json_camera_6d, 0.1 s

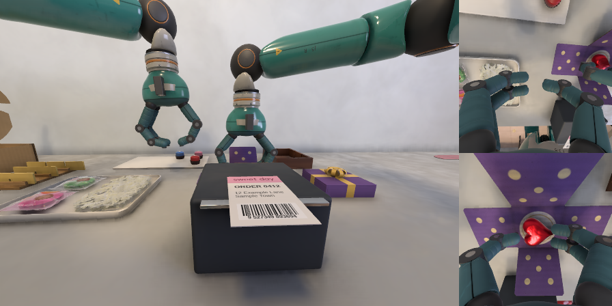R 37 44 370, 0 98 21, 100 -1 8, 44, tips 0 -32 130, 12 30 131, -12 30 131. L -122 -14 336, 6 97 21, 100 -8 6, 19, tips 0 19 130, 12 -18 130, -12 -17 130. Base. Camera 138, 0 -98 -21
{"right": {"position": [0.037, 0.044, 0.370], "rotation": [-0.077, -0.207, 0.975, 0.997, -0.013, 0.076], "gripper": 0.044, "thumb": [0.000, -0.032, 0.130], "index": [0.012, 0.030, 0.131], "middle": [-0.012, 0.030, 0.131]}, "left": {"position": [-0.122, -0.014, 0.336], "rotation": [-0.075, -0.210, 0.975, 0.995, -0.077, 0.060], "gripper": 0.019, "thumb": [0.000, 0.019, 0.130], "index": [0.012, -0.018, 0.130], "middle": [-0.012, -0.017, 0.130]}, "base": [0.000, 0.000, 0.000]}

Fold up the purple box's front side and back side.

{"right": {"position": [0.041, 0.021, 0.366], "rotation": [-0.073, -0.207, 0.976, 0.997, -0.011, 0.072], "gripper": 0.044, "thumb": [0.000, -0.032, 0.130], "index": [0.012, 0.030, 0.131], "middle": [-0.012, 0.030, 0.131]}, "left": {"position": [-0.122, -0.014, 0.336], "rotation": [-0.075, -0.210, 0.975, 0.995, -0.077, 0.060], "gripper": 0.019, "thumb": [0.000, 0.018, 0.130], "index": [0.012, -0.018, 0.130], "middle": [-0.012, -0.017, 0.131]}, "base": [0.000, 0.000, 0.000]}
